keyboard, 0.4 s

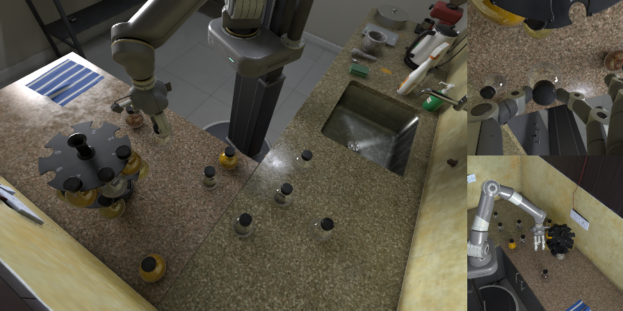R -178 621 506, 4 100 3, -59 0 81, 33, tips 0 -31 176, 30 99 174, 0 26 178, -30 97 175. Camera 840, 8 83 55, 100 -10 0

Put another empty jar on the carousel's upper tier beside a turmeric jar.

> a37 r37 s7 q21 x15 ring 0 -1 1
